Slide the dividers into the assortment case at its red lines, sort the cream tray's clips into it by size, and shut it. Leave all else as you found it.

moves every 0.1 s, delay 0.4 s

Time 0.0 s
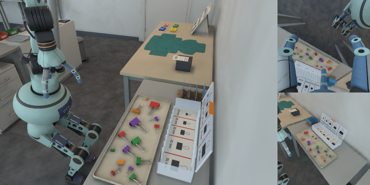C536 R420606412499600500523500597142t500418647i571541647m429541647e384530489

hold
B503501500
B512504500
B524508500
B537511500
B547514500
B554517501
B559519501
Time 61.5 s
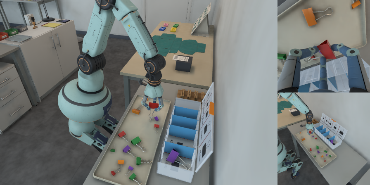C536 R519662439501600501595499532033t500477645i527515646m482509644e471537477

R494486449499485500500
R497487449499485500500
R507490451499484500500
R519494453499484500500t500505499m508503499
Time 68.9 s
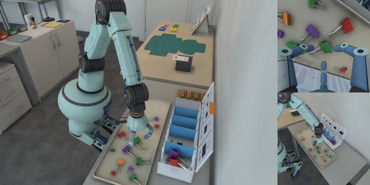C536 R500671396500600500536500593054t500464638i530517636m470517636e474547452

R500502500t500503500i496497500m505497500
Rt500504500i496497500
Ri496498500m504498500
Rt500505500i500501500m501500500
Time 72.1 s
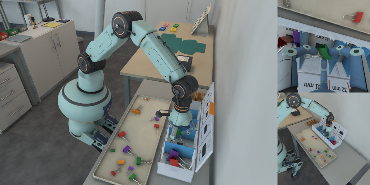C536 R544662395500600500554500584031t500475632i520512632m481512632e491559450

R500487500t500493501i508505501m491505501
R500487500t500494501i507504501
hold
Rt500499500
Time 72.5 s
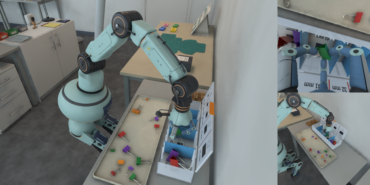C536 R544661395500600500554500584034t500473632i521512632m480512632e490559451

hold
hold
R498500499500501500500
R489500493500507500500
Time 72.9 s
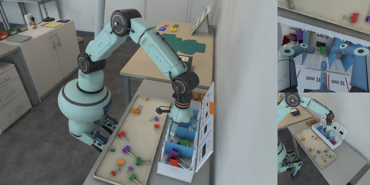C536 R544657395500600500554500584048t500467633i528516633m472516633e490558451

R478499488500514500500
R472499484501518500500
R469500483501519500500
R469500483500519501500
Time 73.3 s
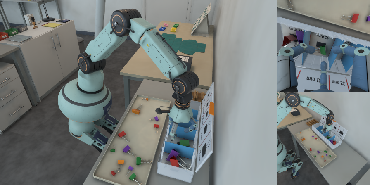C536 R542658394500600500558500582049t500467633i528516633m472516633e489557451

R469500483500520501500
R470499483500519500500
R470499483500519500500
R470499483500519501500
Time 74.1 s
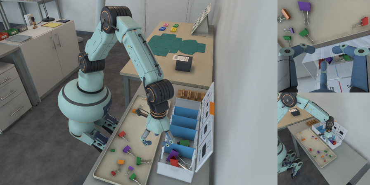C536 R518657381500600500591499541049t500467633i528516633m472516633e480554447

R481518489500516501500
R489513494500510501500
hold
R500500500
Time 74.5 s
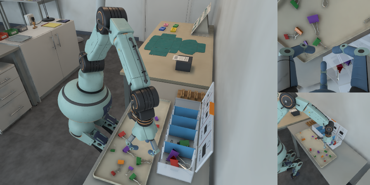C536 R506660374500600500599500513049t500467633i528516633m472516633e476554443

hold
hold
R501518499500501500500t500505500i496498500m504498500
R502533499500502500500
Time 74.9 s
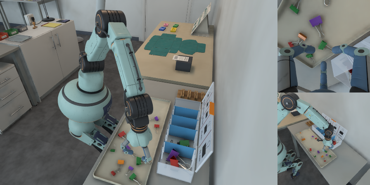C536 R502664372500600501600500500049t500467633i528516633m472516633e475556440

R502532499500502500500m505498500
R501522499t500503500i495497500m505497500
R500513500499501500500t500507500i495497500m505497500
R500507500i495497500m505497500
Ri495497499m505497499
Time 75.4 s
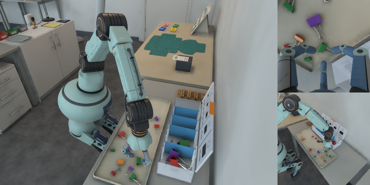C536 R502671372500600501600500499043t500471633i525515633m474515633e476559437

Rt500503500i495497500m505497500
Rt500498500i495497500m500500499
Rt500500499i499499499m502498499
Rt500502498i497498497m505497497
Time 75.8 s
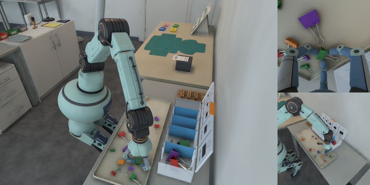C536 R502678372500600500600500498031t500477633i521512633m480511633e478562435

R500501500t500505497i496497496m507495496
hold
Rt500506498i495497498m505495497
Rm502496499
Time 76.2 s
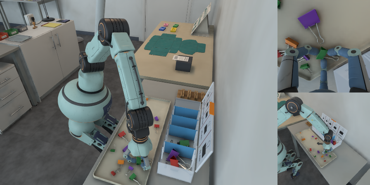C536 R503678372500600500600500498026t500477633i516510633m482511633e478562435

Ri498497500m500496501
R500500500t500507497i497496499m501495500
R501489503t500507496i498496498m501495499
R503476508500501500500
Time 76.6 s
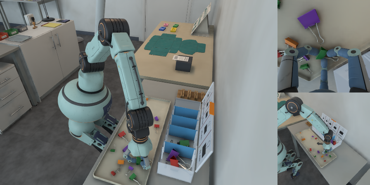C536 R503678372500600500600500498021t500478632i514509630m487509630e478562435

R508470522500503500500t500504497i500497499m499496500
R513473536500505500500i501497499
R516477543501505500500t500506496
R517479545501505500500t500507496i500496499m499496499
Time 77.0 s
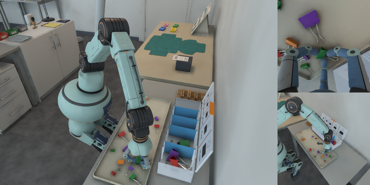C536 R503676372500600500600500498020t500478633i514509631m487509631e477561436

R519479546501506500500t500506497i496497497m504497497
R520479545501506500500
R528484538501506500500
R538489530501507500500
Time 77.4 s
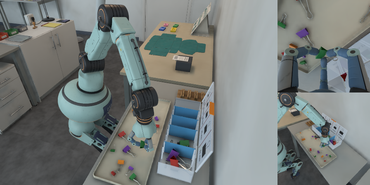C536 R508665386500600500600500492020t500477633i514509631m487508631e476551448

R546495521501506500500
R550499515501506500500
R552500514501506499500
R550502513500505499500
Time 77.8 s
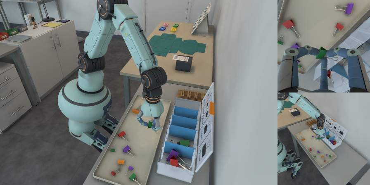C536 R517656404500600499599500483020t500478633i514509631m487509631e476544461

R536510509500504499500
R520519504
R507516501
hold
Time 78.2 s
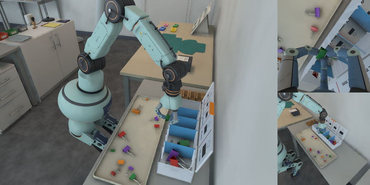C536 R539655412499600500596501473020t500478633i514509631m487509631e484548462

hold
hold
hold
hold
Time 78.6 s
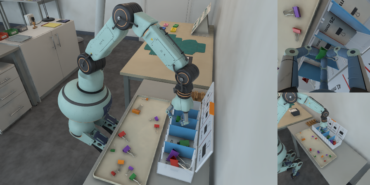C536 R549661414500600500595500470020t500478633i514509631m487509631e491554460

R500499500t500504498i497498498m502498498
R500497500t500501500i499500500m500499500
R500493500t500498500i502501500m498501500
R500491500t500496500i504502500m497502500
R500494500t500493499i508504500m491505500
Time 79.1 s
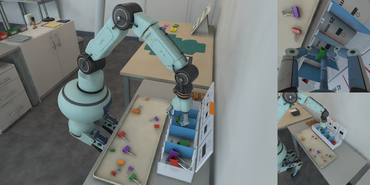C536 R549661415500600500595500470020t500478633i514509631m487509631e491554460

Rt500495500i508504501m491505501
Rt500499500m493503501
Rm496501501
hold
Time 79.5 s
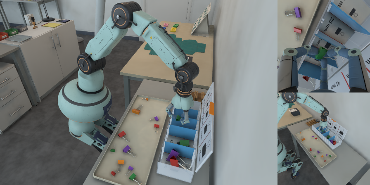C536 R549658415500600500595500470026t500475633i516510631m485510631e490553461

Rm499500501
hold
hold
hold
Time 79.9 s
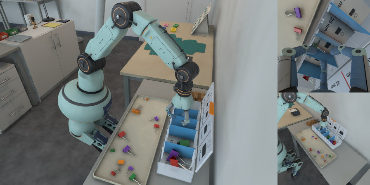C536 R549658415500600500595500470038t500472633i523514632m477514632e490553461

R487499493500503500500t500495500i505502501m496502500
R473499486500505500500
R463500482500507500500i504502501
R458501480500508500500
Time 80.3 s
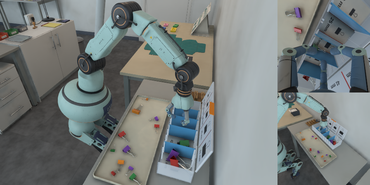C536 R549658415500600500595500470039t500472633i523514632m476514633e490553461

R457500479500508501500
R456500479500508501500
R455500478500508500500
R455502478500508500500
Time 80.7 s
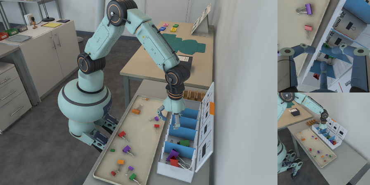C536 R537658408500600500592500462048t500468633i527516633m473516633e485550460

R457506479500508501500
R457509479500508501500
R458511479499508501500
R458511480499508501500
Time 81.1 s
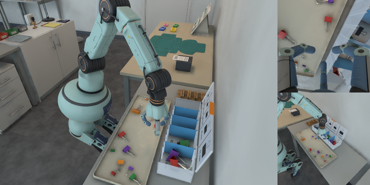C536 R517658399501600501587499451048t500467633i528516633m472516633e478546458

R463510482500507501500
R471508486500506500500
R484504492
hold
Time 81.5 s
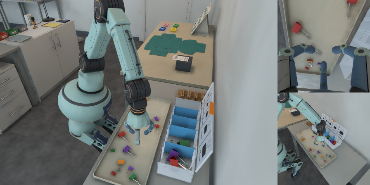C536 R499662390500600500581500441048t500467633i528516633m472516633e472546453

hold
hold
hold
R501517500t500505500i496498500m504498500
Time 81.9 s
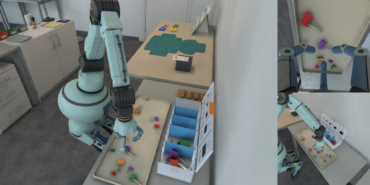C536 R488664386501600500576500436048t500467633i528516633m472516633e469547449

R501533500500499501500
R501532500m504498500
R500523501t500506500i495497500m504498500
R499512501t500506500i495497500m504498500
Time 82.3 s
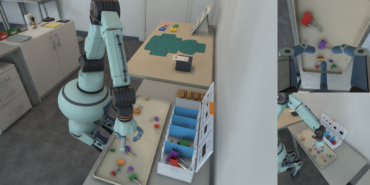C536 R489665385501600500577500436048t500468633i528516633m472516633e469547449

R500506500i495497500m504497500
R500503500t500503500i495497500m504497500
Rt500503500i495497500m504497500
Rt500498500i495497500m501500500
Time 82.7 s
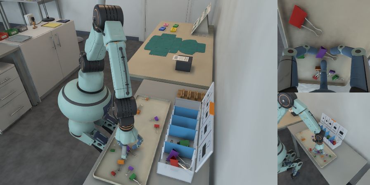C536 R489677386499600500577501436036t500475633i522513633m477513633e472552443

Rt500500499i498499499m502499499
Rt500502498i496498497m505497497
Rt500505497i495497496m507496496
Rt500505497i495496496
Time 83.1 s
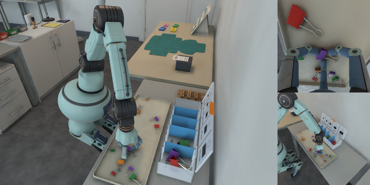C536 R489678386500600500577500436027t500478633i518511633m481511633e472553442

Rt500506498i494496497m505496497
hold
Ri496496498
R501498500t500506497
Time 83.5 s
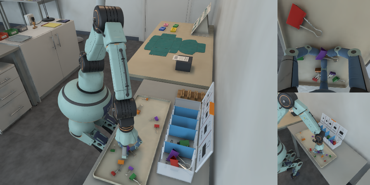C536 R489678386500600500577500436022t500478632i514510631m486510631e472553442

R504486502500499500500
R509473506500498500500
R522470514500496499500
R535474522500493500500
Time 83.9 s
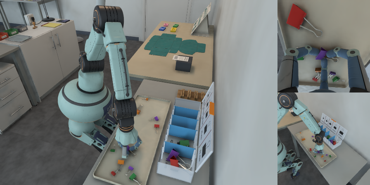C536 R489678386500600500577501436020t500478633i512509630m487509630e472553442

R541478526500492500500
R543478526500492500500
R542479525500492500500
R544480525501492499500
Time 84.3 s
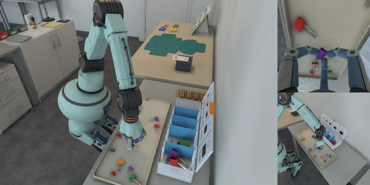C536 R496668390500600500580500440020t500478633i512509630m487509630e472548449

R546486522501493499500
R549491519501492500500
R550497515501492500500
R552499514500492499500
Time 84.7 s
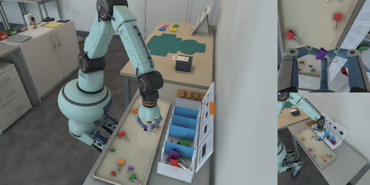C536 R514658401499600499587500450020t500478633i512509630m487509630e475545458

R551501513500492499500
R549503512500493499500
R533512508500495499500
R517519504
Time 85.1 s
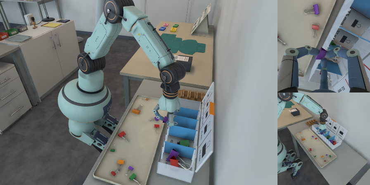C536 R536655409499600500592501461020t500478633i512509630m487509630e482548461

R506514501
hold
hold
hold
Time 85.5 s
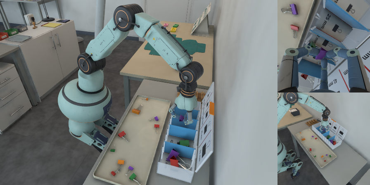C536 R553658413499600500595500469020t500478633i512509630m487509630e492555460

hold
hold
R500499500t500503498i499497499m501498499
R500497500t500499500i499500500m501500500
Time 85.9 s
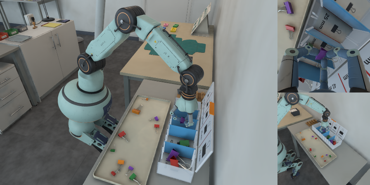C536 R554661413500600500595500469020t500478633i512509630m487509630e493557459

R500493500t500498500i502501500m498501500
R500490500t500496500i504502500m496502500
Rt500494500i509505501m492504501
R500498500i509504502m492504502
Rt500499500m494502502
Ri504501501
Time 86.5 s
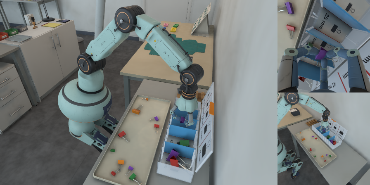C536 R554659413500600500595500469021t500477633i513510631m486510630e493556459

hold
Rt500503499i500499500m500499500
R491501498500498500500t500504499i498498499m502499499
R477500495500494500500t500506498i495497498m505497498
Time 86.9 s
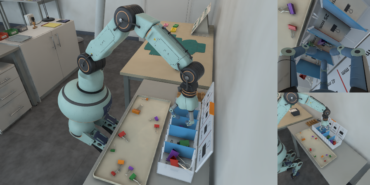C536 R554657413500600500595500469037t500471633i521514632m478514632e492556460

R465499492500492500500t500501500i499499500m501499500
R457499491500490500500t500502500i497498499m503498499
R453500491500489501500t500498501i501500501m499501501
R452500490500489501500
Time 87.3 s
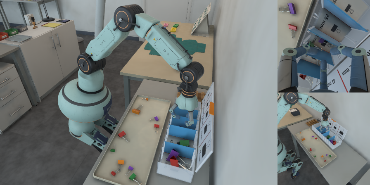C536 R552658413500600500596500471036t500475632i522513632m478513632e492555460

R453501490500489501500
R452502490500488501500
R453505490499488500500
R453510490499489500500
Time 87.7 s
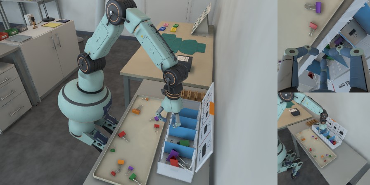C536 R535658409500600500599500485029t500477632i520511631m480511631e483548461

R453514490500489501500
R453515490500489501500
R458513492500490501500
R465511493500491501500
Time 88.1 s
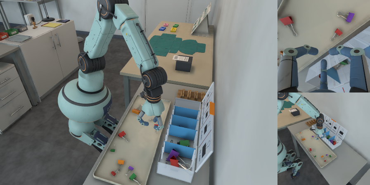C536 R514659405501600500600499502032t500475632i521512632m479512632e475543461

R478507495499494501500
R490503498
hold
hold
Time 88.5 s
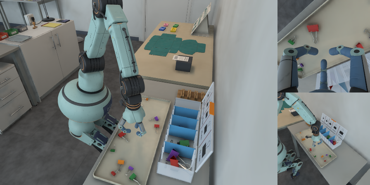C536 R494665401501600500598499518032t500475632i521512632m479512632e470542458

R501500500
hold
hold
R500514500500499500500t500505500i496498500m504498500
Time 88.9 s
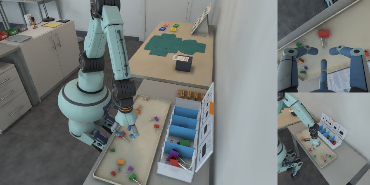C536 R488667400500600500597500524032t500475632i521512632m479512632e468542457

R501527500
R501527500t500505500m504498500
R500520500t500503500i496498500m504497500
R499512500t500503500m504497500
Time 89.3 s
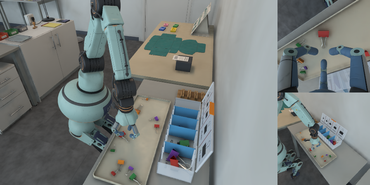C536 R489667400500600499597500524032t500476632i521512632m479512632e468542457

R500506500t500503500i496498500m504497500
Rt500504500i496498500m504498500
R500501500t500504500i496498500m504498500
Rt500504500i496498500m504498500
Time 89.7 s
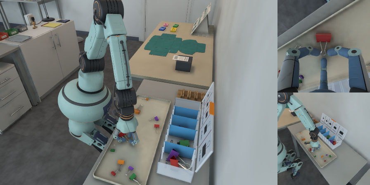C536 R489678400500600500597500524021t500482632i516509632m484509632e472547451

Rt500504500i496498500m504498500
Rt500499500i501500500m500499500
Rt500501499i498498498m503498498
Rt500502498i496497497m504497497
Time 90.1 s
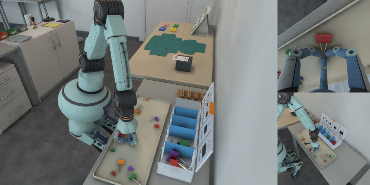C536 R489678400500600500597500524011t500486632i512507632m489507632e472547450

hold
R500499501i496498498
R503487501
R508473501
R522468503500501500500
R536472505501503500500
R543474505501503500500m503499498
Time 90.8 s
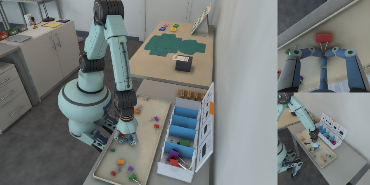C536 R489678400500600500597500524009t500486632i511506632m490506632e472547451

R545475505500503500500i497497498
R545477506500504500500
R545480506501504499500
R548485506501503499500
